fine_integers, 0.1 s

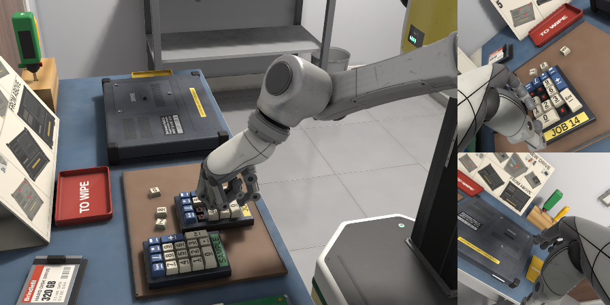R 562 -178 257, 0 0 -100, 100 0 0, 104, tips 9 -10 133, 25 112 135, 7 113 135, -11 113 131. L 660 321 47, -11 -1 -99, -99 -5 11, 9, tips 17 -33 123, 18 -69 123, 7 -47 71, -11 -45 64. Camera 827 956 569, -21 -82 -54, -97 23 2
56240,-17818,25702,-22211,-22216,42,10370,876,-995,13308,2490,11224,13492,653,11268,13535,-1139,11307,13135,66023,32058,4680,22172,-21126,-1112,869,1675,-3312,12272,1801,-6888,12341,726,-4715,7131,-1065,-4470,6361

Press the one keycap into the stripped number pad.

56238,-17812,25708,-22203,-22207,45,10370,877,-993,13308,2491,11222,13493,655,11266,13535,-1140,11305,13136,65744,32147,4825,22038,-21016,-1394,844,1624,-3305,12267,1758,-6866,12351,626,-4715,7831,-1065,-4370,6961
